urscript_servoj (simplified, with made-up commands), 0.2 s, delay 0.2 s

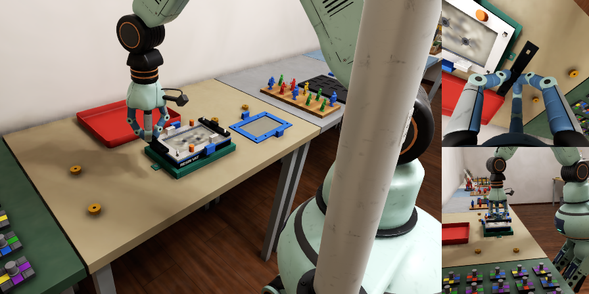R joints -18 25 109 -4 39 -70, 429 142 106, -1 0 -100, -1 100 0, 7, tips 0 -16 146, 5 8 142, -6 8 142. Torso joints 268. Base. Camera -133 478 509, 57 -61 -55, -69 -72 8
servoj([-0.3104, 0.4407, 1.8953, -0.0738, 0.6787, -1.2133])
rq_move(242)
set_thumb([0.000, -0.016, 0.146])
set_index([0.005, 0.008, 0.142])
set_middle([-0.006, 0.008, 0.142])
set_torso([0.268])
set_base([0.000, 0.000, 0.0000])

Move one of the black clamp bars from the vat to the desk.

servoj([-0.4853, 0.5431, 1.7577, -0.0975, 0.7328, -1.0237])
rq_move(233)
set_thumb([0.000, 0.008, 0.130])
set_index([-0.015, -0.009, 0.124])
set_middle([0.014, -0.008, 0.126])
